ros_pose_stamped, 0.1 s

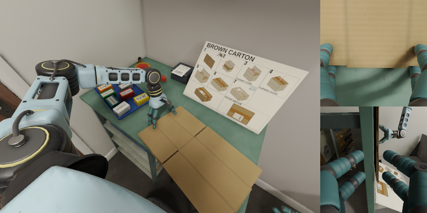R 339 -270 0, 10 99 0, 0 0 100, 26, tips 19 -21 131, 19 21 131, -19 21 131, -19 -21 131. L 450 248 18, -11 -34 -93, -95 30 0, 112, tips 19 66 131, 19 -66 131, -19 -68 130, -19 68 131. Base. Head 34 49. Camera 117 43 546, 55 37 -75, 55 -83 0
right_pose: {position: {x: 0.3392, y: -0.2703, z: 0.0000}, orientation: {x: 0.038, y: 0.706, z: 0.706, w: 0.035}}
right_gripper: {position: 0.0260}
right_thumb: {thumb_x: 0.0186, thumb_y: -0.0211, thumb_z: 0.1310}
right_index: {index_x: 0.0186, index_y: 0.0211, index_z: 0.1310}
right_middle: {middle_x: -0.0186, middle_y: 0.0211, middle_z: 0.1310}
right_ring: {ring_x: -0.0186, ring_y: -0.0210, ring_z: 0.1310}
left_pose: {position: {x: 0.4496, y: 0.2481, z: 0.0178}, orientation: {x: 0.583, y: -0.792, z: 0.107, w: 0.147}}
left_gripper: {position: 0.1117}
left_thumb: {thumb_x: 0.0186, thumb_y: 0.0661, thumb_z: 0.1311}
left_index: {index_x: 0.0186, index_y: -0.0660, index_z: 0.1311}
left_middle: {middle_x: -0.0186, middle_y: -0.0680, middle_z: 0.1302}
left_ring: {ring_x: -0.0186, ring_y: 0.0676, ring_z: 0.1306}
base: {forward: 0.0000, left: 0.0000, turn_left: 0.000}
head: {pan: 0.585, tilt: 0.848}

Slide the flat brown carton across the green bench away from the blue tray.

right_pose: {position: {x: 0.3394, y: -0.2703, z: 0.0000}, orientation: {x: 0.038, y: 0.706, z: 0.706, w: 0.035}}
right_gripper: {position: 0.0258}
right_thumb: {thumb_x: 0.0186, thumb_y: -0.0206, thumb_z: 0.1311}
right_index: {index_x: 0.0186, index_y: 0.0214, index_z: 0.1311}
right_middle: {middle_x: -0.0186, middle_y: 0.0214, middle_z: 0.1311}
right_ring: {ring_x: -0.0186, ring_y: -0.0214, ring_z: 0.1311}
left_pose: {position: {x: 0.4162, y: 0.2231, z: 0.0143}, orientation: {x: 0.621, y: -0.761, z: 0.118, w: 0.146}}
left_middle: {middle_x: -0.0186, middle_y: -0.0610, middle_z: 0.1329}
left_ring: {ring_x: -0.0186, ring_y: 0.0616, ring_z: 0.1326}
base: {forward: 0.0001, left: 0.0000, turn_left: 0.000}
